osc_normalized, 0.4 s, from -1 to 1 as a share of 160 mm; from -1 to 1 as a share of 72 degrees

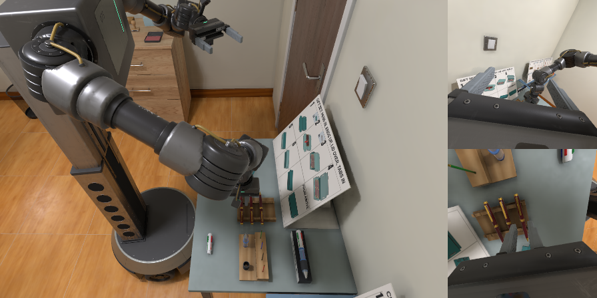R 455 -283 70, 0 0 -100, -99 12 0, 22. L 441 40 493, 54 -84 -7, -84 -54 6, 110. Camera 374 -772 923, 4 66 -75, 99 -10 -3

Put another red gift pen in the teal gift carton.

[0.001, 0.001, -0.100, 0.000, 0.000, 0.000, 0.60, 0.000, 0.000, 0.000, 0.000, 0.000, 0.000, -1.00]
